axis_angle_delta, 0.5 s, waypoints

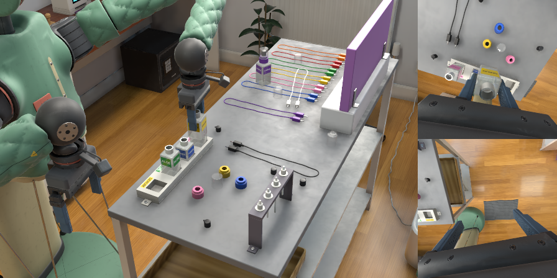R 523 -444 287, 0 0 -100, 0 -100 0, 110. L 586 50 189, 1 1 -100, -5 -100 -1, 44. Base. Camera 1051 -1091 998, -29 76 -58, 95 32 -4

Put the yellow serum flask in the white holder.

right position: 0.0 0.0 0.0; rotation: -0.49 -0.87 0.08 0.1
left position: -7.4 -9.9 -2.9; rotation: 0.00 0.09 -1.00 5.9; gripper: 3.8
base: 0.0 0.0 0.0
